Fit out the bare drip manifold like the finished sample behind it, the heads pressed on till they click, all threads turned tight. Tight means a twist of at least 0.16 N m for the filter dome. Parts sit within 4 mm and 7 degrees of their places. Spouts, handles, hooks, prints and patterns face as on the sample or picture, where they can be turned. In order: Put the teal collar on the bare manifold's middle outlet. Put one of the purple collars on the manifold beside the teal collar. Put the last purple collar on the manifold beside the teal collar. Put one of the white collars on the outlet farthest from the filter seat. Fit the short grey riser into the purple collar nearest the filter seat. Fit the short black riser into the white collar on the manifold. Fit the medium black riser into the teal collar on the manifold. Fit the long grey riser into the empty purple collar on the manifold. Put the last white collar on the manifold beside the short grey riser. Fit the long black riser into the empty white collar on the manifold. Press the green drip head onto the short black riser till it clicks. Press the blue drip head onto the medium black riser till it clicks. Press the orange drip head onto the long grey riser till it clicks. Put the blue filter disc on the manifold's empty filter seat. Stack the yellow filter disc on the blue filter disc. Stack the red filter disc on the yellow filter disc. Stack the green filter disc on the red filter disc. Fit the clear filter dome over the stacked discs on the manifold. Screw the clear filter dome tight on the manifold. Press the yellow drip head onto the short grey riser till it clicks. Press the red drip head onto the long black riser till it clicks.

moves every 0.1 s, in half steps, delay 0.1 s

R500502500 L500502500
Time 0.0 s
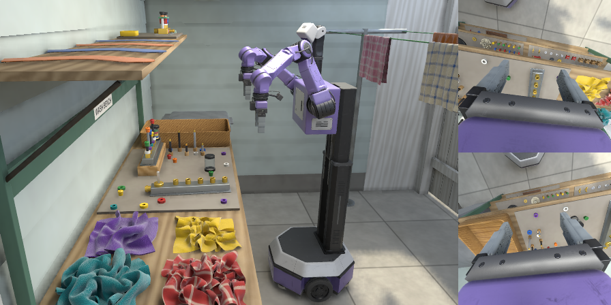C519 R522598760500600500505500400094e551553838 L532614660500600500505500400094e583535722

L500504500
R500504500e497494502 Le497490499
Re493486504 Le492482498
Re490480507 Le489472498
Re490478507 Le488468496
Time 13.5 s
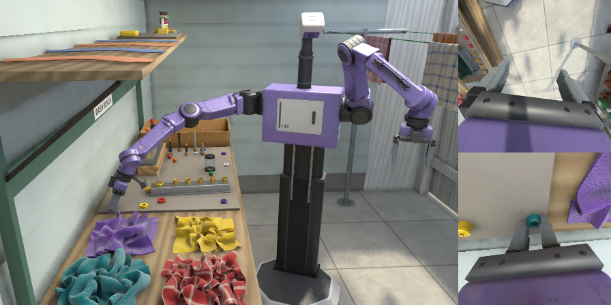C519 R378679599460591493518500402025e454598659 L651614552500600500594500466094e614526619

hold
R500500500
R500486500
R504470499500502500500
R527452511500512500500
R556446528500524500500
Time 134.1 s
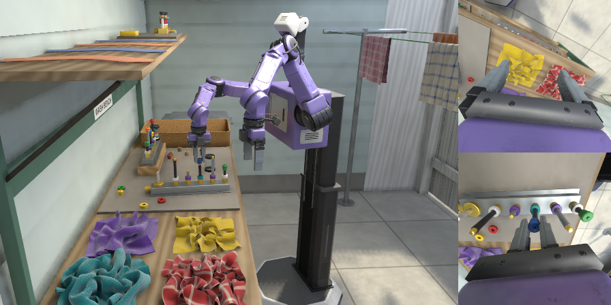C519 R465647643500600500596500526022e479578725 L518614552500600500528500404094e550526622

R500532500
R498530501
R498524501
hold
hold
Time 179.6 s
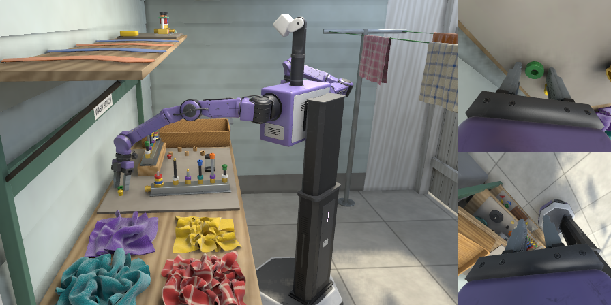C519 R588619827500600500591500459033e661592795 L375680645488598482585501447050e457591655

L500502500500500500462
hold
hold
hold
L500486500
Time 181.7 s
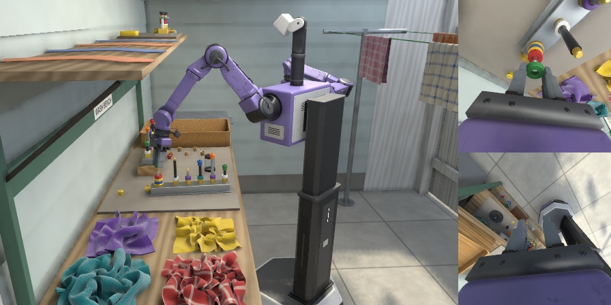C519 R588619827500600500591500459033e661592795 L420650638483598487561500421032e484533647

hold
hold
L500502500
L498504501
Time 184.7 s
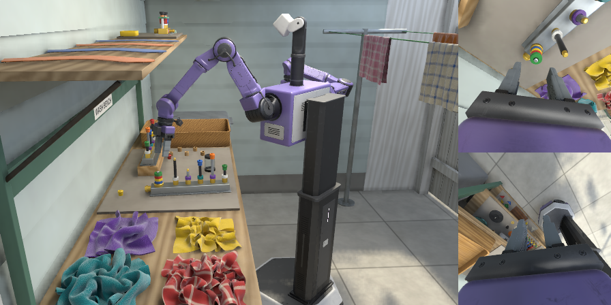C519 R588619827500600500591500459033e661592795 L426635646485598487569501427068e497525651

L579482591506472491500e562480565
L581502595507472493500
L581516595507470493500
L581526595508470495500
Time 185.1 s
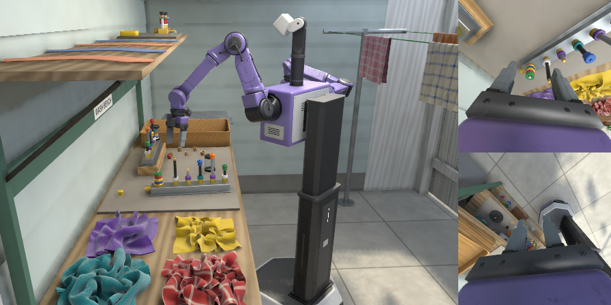C519 R588619827500600500591500459033e661592795 L441633663491599489581501441068e507522663

L580534593508470495500
L580540593508472495500
L578546593510472493500
L577552591510472493500
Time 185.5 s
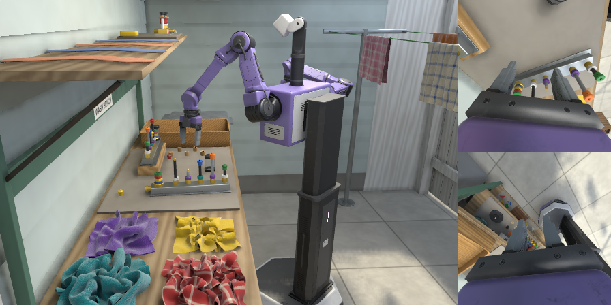C519 R588619827500600500591500459033e661592795 L455639681496600493590501457068e513523673

L574556588508474495500e501510531
L572558584509474496500
L566560579509476496500
L556558566508480497500
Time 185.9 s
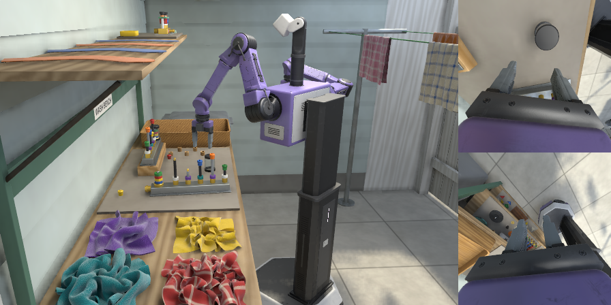C519 R588619827500600500591500459033e661592795 L468649696499600497596500473068e514525680

L539550549506486498500
L524536530
L510520512502496499500
hold
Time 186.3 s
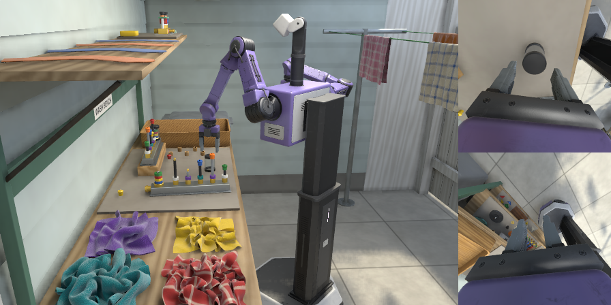C519 R588619827500600500591500459033e661592795 L473655703499600499598500479068e512529685

hold
hold
hold
L500516500
L497532499502500499500
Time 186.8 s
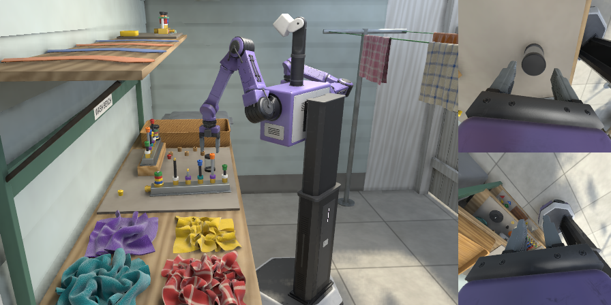C519 R588619827500600500591500459033e661592795 L473656703500600499598500479068e511529685

L497548499
L497552499
L498548501
L500538500
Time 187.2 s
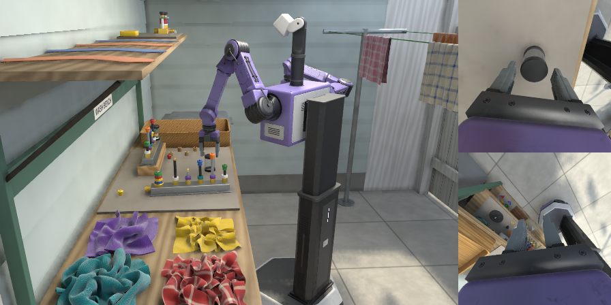C519 R588619827500600500591500459033e661592795 L473664703500600500598500479068e504534688

L502524499
hold
hold
L500502500
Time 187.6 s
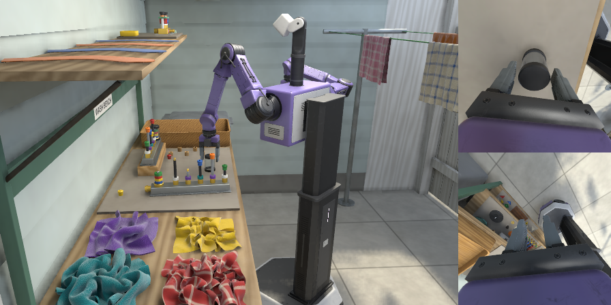C519 R588619827500600500591500459033e661592795 L473668703500600500598500479068e502535689

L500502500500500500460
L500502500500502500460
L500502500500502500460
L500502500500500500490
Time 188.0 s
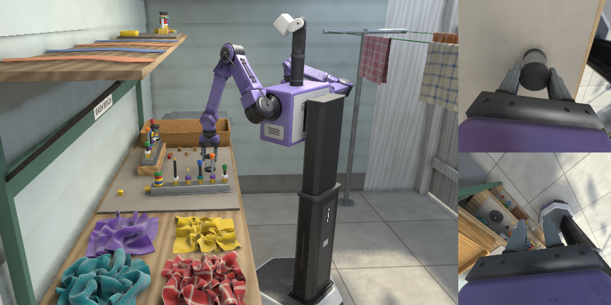C519 R588619827500600500591500459033e661592795 L473668703500600500598500479051e502535689

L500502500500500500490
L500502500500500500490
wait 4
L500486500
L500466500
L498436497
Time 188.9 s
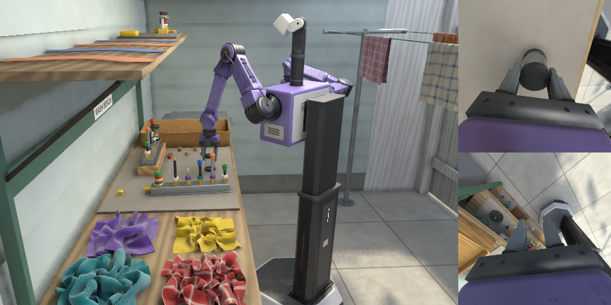C519 R588619827500600500591500459033e661592795 L473665703500600500598500479051e504534688

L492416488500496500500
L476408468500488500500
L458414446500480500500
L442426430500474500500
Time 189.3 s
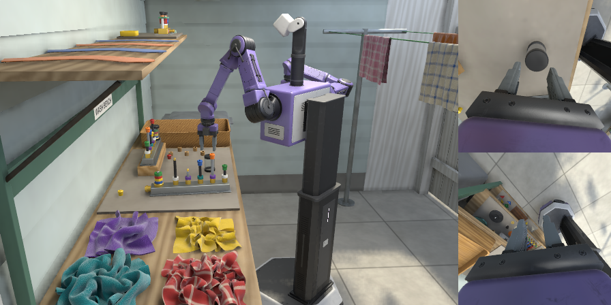C519 R588619827500600500591500459033e661592795 L469648698500600501599500485041e514525679

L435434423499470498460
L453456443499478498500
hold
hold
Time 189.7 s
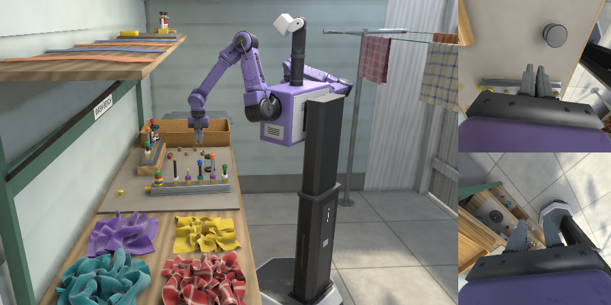C519 R588618827500600500591500459033e661592795 L461639688500600501600500498000e516523673

hold
L509502511500500500540
L516506521500500500540
L531526537500500500540
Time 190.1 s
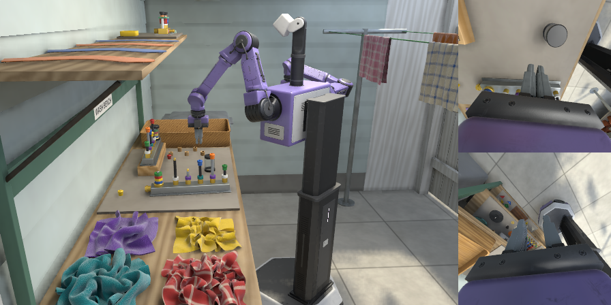C519 R588619827500600500591500459033e661592795 L462639689500600501600500499037e517523674

L542548549498500501531
L548566555
L544570552
L532562538
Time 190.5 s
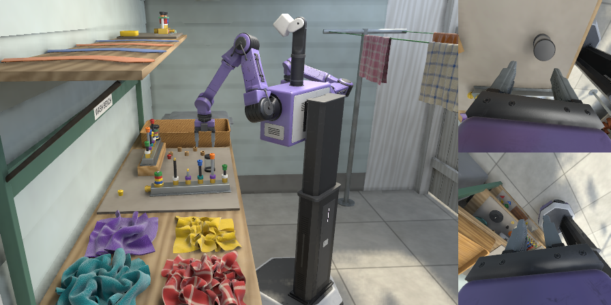C519 R588619827500600500591500459033e661592795 L470649699500600499600500498068e516526682

L521546525
L509526511
hold
hold
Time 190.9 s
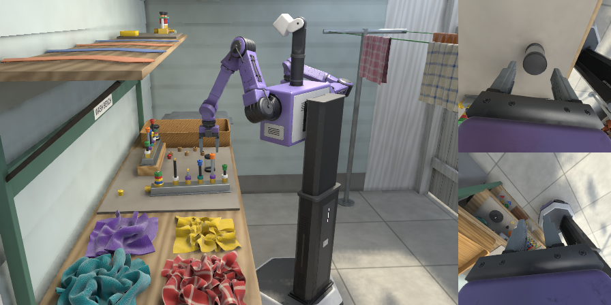C519 R588619827500600500591500459033e661592795 L473655702500600500600500499068e513529686

hold
L501516502
L501532502
L501548502
L498554501
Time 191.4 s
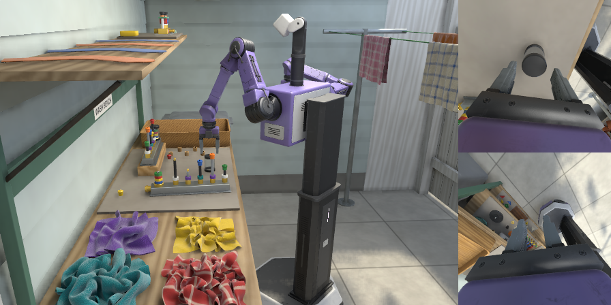C519 R588619827500600500591500459033e661592795 L473659702500600500600500499068e510531688

L498550501
L500540500
L502524499
hold
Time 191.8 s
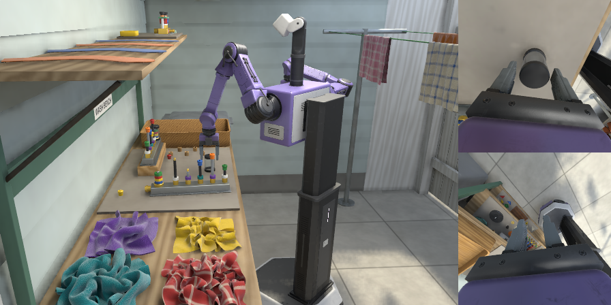C519 R588619827500600500591500459033e661592795 L473667703500600500600500499068e503536690

hold
hold
L500502500500500500460
L500502500500500500460
